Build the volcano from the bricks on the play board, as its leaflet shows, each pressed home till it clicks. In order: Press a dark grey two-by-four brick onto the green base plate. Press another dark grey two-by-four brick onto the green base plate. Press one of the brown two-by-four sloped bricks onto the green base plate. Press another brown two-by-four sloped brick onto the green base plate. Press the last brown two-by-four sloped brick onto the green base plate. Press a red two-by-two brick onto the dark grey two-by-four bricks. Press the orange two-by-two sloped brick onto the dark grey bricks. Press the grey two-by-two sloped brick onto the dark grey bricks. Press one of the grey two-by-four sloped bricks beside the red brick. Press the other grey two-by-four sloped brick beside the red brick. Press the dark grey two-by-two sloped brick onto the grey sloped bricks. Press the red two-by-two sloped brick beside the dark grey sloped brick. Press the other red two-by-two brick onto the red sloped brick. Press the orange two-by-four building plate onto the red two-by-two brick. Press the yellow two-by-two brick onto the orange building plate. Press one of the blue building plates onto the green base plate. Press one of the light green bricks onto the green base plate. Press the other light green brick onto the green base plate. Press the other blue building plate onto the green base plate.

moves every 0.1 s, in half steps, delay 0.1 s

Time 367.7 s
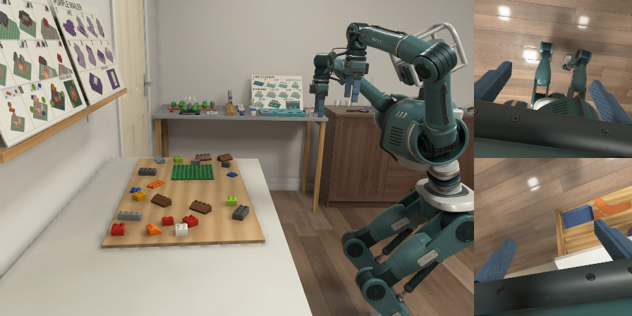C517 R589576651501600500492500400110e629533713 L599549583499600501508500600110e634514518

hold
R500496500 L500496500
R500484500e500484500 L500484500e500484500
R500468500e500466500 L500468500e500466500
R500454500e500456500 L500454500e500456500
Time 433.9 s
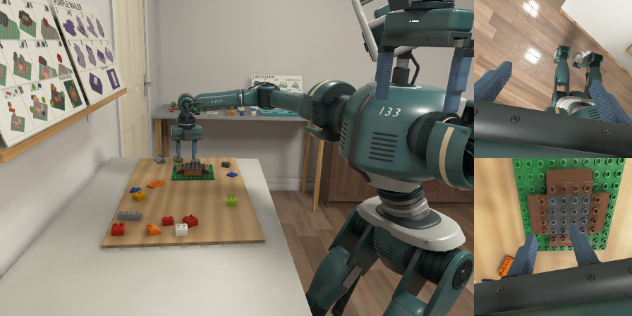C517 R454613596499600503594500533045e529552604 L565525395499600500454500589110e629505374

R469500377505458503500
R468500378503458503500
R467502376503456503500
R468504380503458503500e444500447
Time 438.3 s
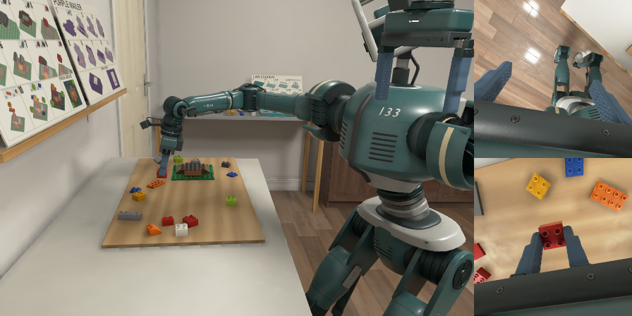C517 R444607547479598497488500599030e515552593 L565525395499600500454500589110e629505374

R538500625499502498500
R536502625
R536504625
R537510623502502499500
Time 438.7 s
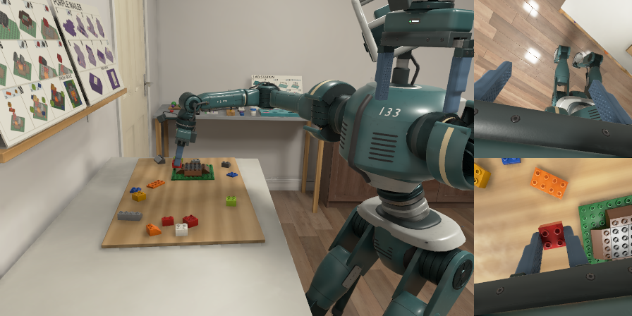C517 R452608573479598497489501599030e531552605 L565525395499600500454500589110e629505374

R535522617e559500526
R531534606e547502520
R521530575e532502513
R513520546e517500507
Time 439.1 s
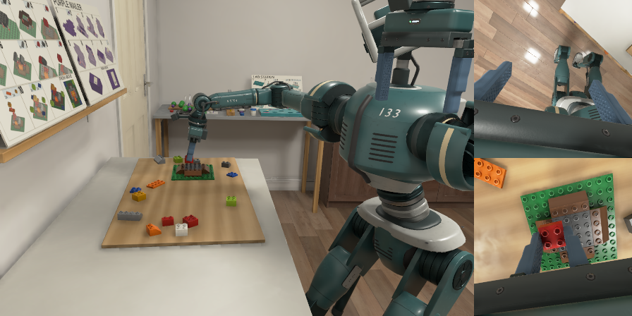C517 R460613600479598497489500599030e545552611 L565525395499600500454500589110e629505374

R507512521502502499500e507500502
Re503500501
R500500500
hold
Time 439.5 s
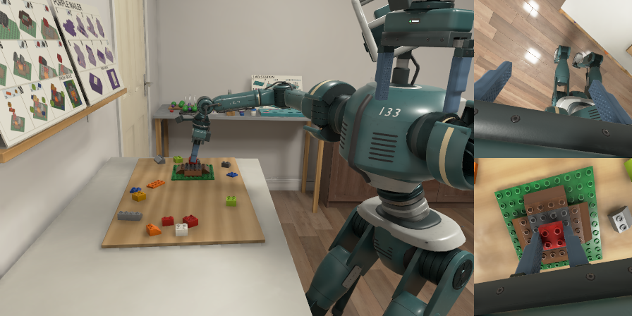C517 R461615604479598498490500600030e546552611 L565525395499600500454500589110e629505374

R499500498
R501506496499498503500
R503512495497498503500
R501516497
R500516500
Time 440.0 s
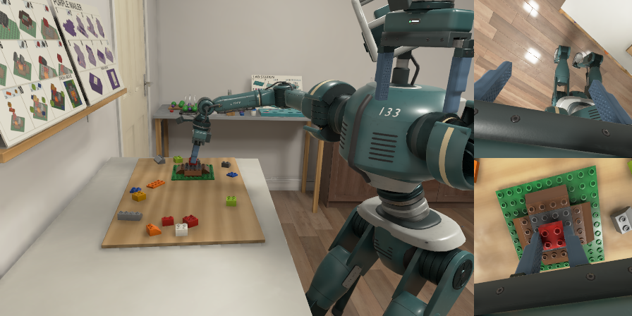C517 R461616604478598497489501599030e547552612 L565525395499600500454500589110e629505374

R500516500
R500518500
R500526500
R500534500
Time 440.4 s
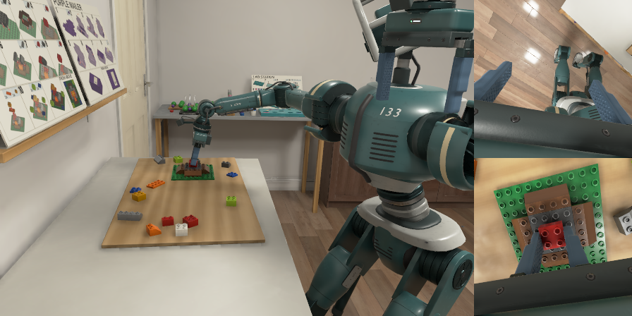C517 R461618604477597497490500599030e546551612 L565525394499600500454499589110e629505374

hold
hold
R501524502
R501514502
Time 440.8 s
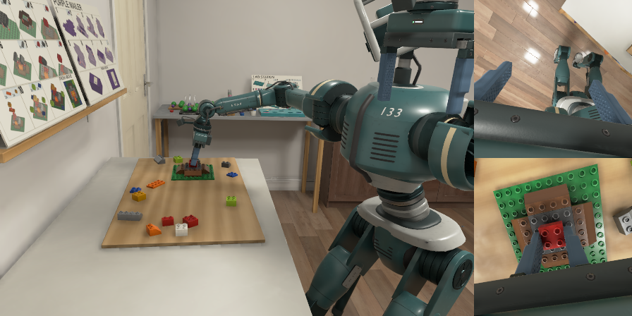C517 R461618604477597498490500599030e546551612 L566525394499600500454499589110e629506374

R500512500
R500506500
hold
hold
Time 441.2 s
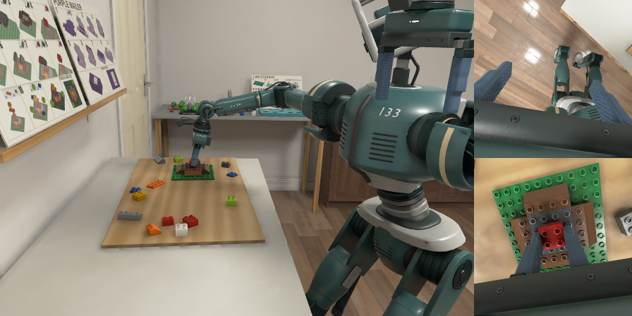C517 R461619604478597497489501599030e546551612 L565525395499600500454500589110e629505374

R500510500
R500516500497500499500
R500524500
R500532500
R500534500
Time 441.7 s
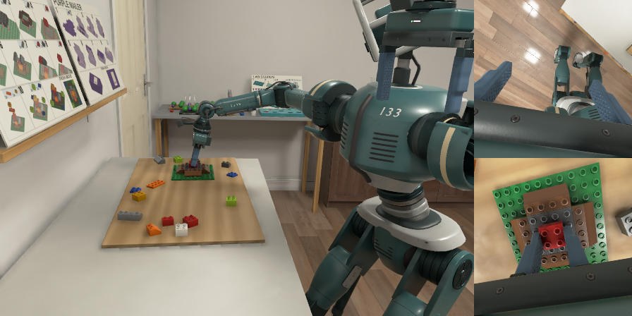C517 R461619604478597496490502599030e546551611 L565525394499600500454499589110e629505374

R500532500
R500520500
R500506500
R500504500
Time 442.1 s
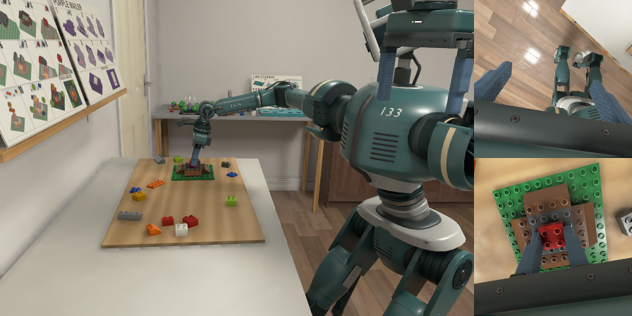C517 R461619604477597496490502599030e546551611 L565525394499600500454499589110e629506374

hold
hold
hold
R500504500500500500510
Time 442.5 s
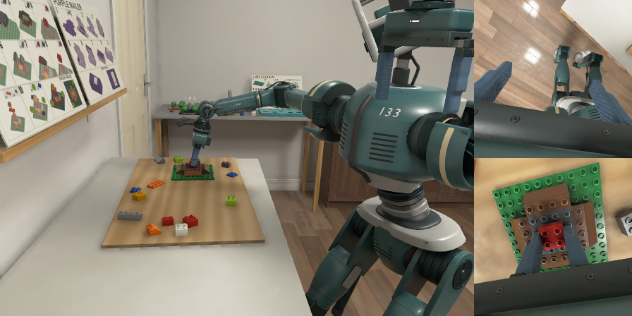C517 R461619604478597496490502599030e546551611 L565525395499600500454500589110e629505374

R500504500500500500506
hold
hold
R502498499
R500486500
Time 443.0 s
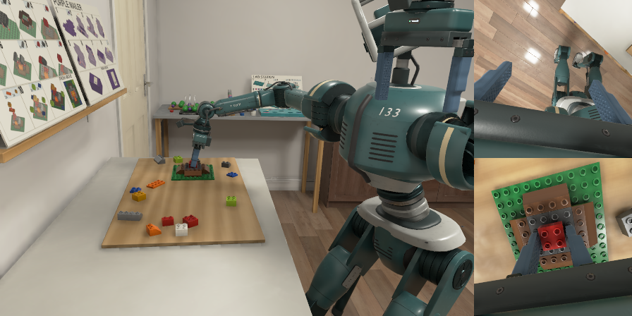C517 R461619604478597496490502599036e546551612 L565525395499600500454500589110e629505374

R500472500
R500460500e505504503
R499456498e503504501
R497468484499498498500e496504499
